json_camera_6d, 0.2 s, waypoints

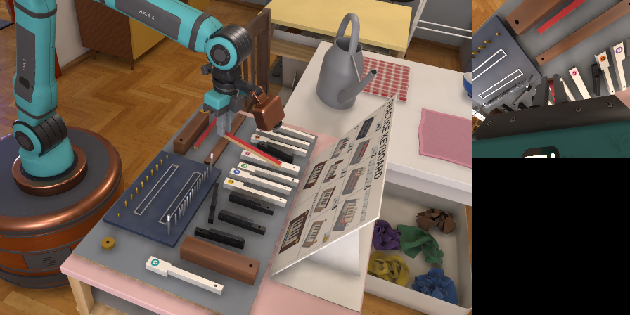R -32 -72 1034, -7 76 64, 64 -46 62, 11. Camera 731, 8 -76 -64
{"arm": {"position": [-0.032, -0.072, 1.034], "rotation": [-0.769, -0.453, 0.452, 0.635, -0.461, 0.620], "gripper": 0.011}}

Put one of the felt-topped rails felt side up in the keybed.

{"arm": {"position": [-0.091, -0.071, 1.010], "rotation": [-0.324, -0.630, 0.706, 0.943, -0.150, 0.298], "gripper": 0.000}}
